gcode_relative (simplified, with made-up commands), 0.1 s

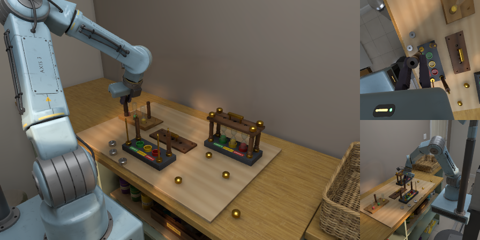R 430 234 236, 9 49 -86, 99 -17 0, 17. Base. Camera -135 -514 614, 67 59 -45, 65 -76 -1

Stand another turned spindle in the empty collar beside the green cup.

G91 G1 X-0.2 Y2.8 Z-4.4 A0.0 B0.0 C0.0 S0.0
